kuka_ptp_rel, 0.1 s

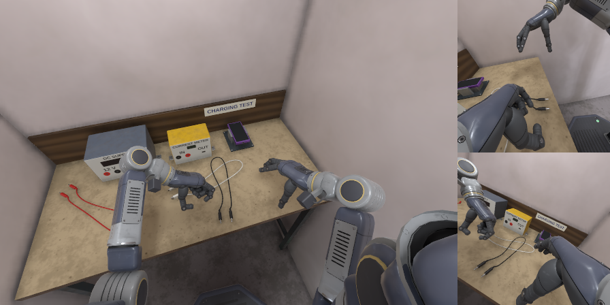R joints 21 -6 10 129 44 -89 -23, 382 -206 159, 16 34 -93, 96 17 23, 96, tips 15 -12 123, 21 106 124, 4 106 125, -13 107 122, -28 104 102. L joints -7 26 -1 80 50 -105 -44, 404 11 86, -43 -16 -89, -27 96 -5, 23, tips 16 -17 108, 17 -67 108, 6 -44 75, -10 -40 66, -21 -39 60. Torso joints 615. Base. Camera 109 -16 672, 63 -14 -76, -21 -98 0

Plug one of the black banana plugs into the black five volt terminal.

R: PTP_REL {A1 0.00, A2 -0.04, A3 0.00, A4 0.05, A5 0.01, A6 0.00, A7 0.00}
L: PTP_REL {A1 -2.05, A2 3.92, A3 -1.80, A4 -7.82, A5 0.25, A6 0.36, A7 -3.78}
L: GRIP(13.8)
L: SET_thumb({thumb_x 0.1, thumb_y -1.8, thumb_z 0.0})
